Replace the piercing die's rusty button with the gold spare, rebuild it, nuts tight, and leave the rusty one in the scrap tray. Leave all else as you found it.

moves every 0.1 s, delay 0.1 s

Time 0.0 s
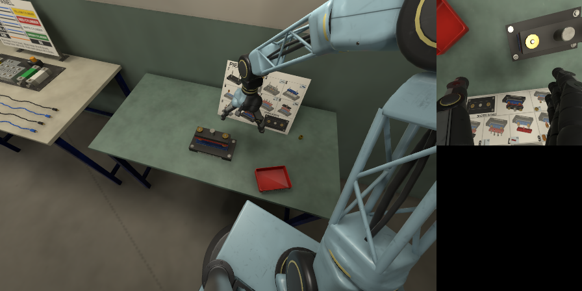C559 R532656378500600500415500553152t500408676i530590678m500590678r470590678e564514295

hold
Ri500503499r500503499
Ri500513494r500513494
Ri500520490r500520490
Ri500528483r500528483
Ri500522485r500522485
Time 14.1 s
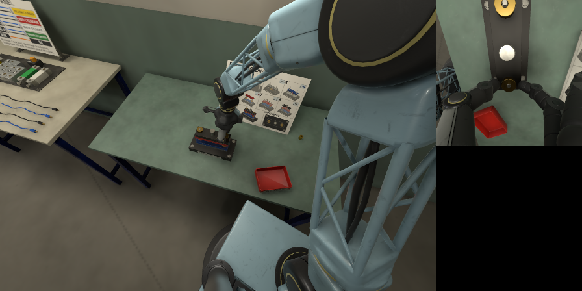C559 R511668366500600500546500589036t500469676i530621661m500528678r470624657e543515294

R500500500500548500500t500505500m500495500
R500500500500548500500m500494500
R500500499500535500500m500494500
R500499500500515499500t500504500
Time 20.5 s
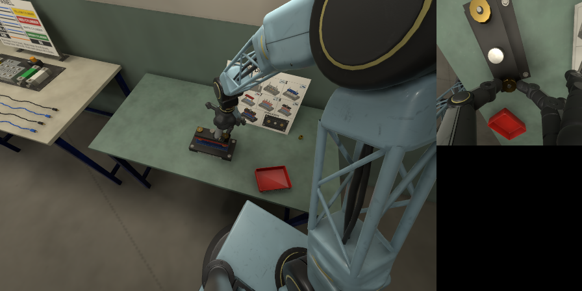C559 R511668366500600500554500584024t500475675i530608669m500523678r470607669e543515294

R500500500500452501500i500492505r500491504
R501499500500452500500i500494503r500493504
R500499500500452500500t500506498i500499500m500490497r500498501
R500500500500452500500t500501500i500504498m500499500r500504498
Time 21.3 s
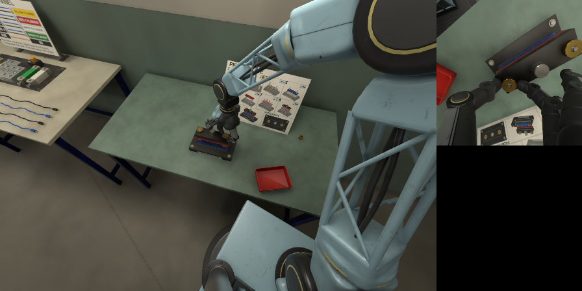C559 R511668366500600500449500586028t500473676i530603673m500524678r470602673e552516298

R500500500500549500500t500496500m500504500
R500500500500549500500
R500500499500549500500
R500500499500549500500t500499500i500510494r500510494
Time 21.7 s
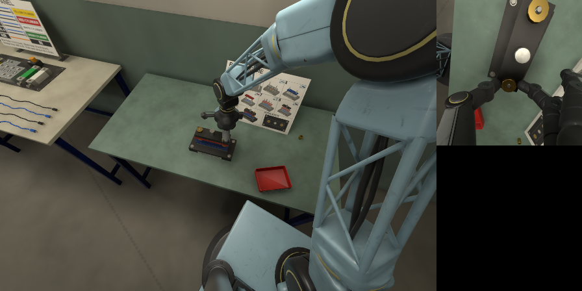C559 R511668366500600500519500598034t500470676i530603673m500528678r470602673e545515295

R501500500500548500500i500513491r500515490
R500500500500548500500t500502500i500520485m500498500r500521485
R500499500500548500500t500505500m500495500
R500499500500548500500t500505500m500495500
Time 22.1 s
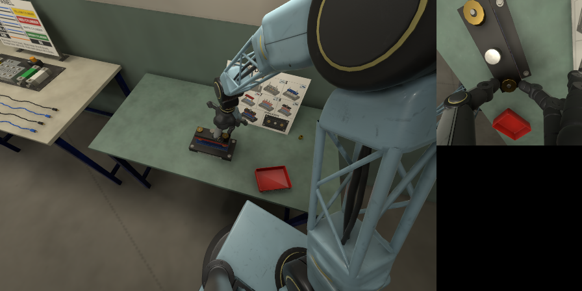C559 R511668366500600500574500567035t500470676i530616664m500528678r470616664e540515293

R500500500500536500500t500505500m500495500
R500500500500516500500t500501499m500498499
R500499499500490500500t500504498i500498502m500491497r500497502
R500499499500467500500t500508497i500494505m500485494r500493506
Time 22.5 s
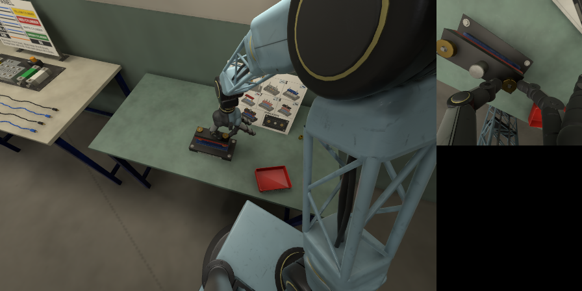C559 R511668366500600500597500524027t500474676i530625657m500524678r470624657e536515291

R500499500500455500500t500510496i500491508m500482493r500493506
R500499500500451500500t500510497i500492507r500492506
R500499500500451500500i500492506m500482494r500492506
R500499500500452500500i500492506r500492506
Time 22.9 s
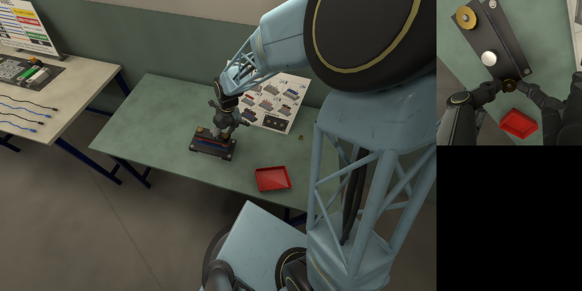C559 R511668366500600500569500573025t500475675i530617664m500523678r470617663e541515293

R500499500500452500500i500494504r500492505
R500499500500451501500m500483494r500492505
R500499500500451501500r500492505
R500499500500452500500t500506498m500490497r500498501
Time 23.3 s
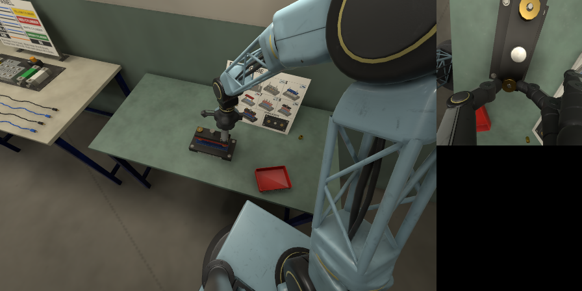C559 R511668366500600500503500600024t500475675i530608670m500523678r470607670e548515296

R500499500500452500500t500501500m500499500r500504498
R500499500500461501500t500499500m500501500
R500499500500496501500
R500500500500531500500t500499500m500501500r500501499
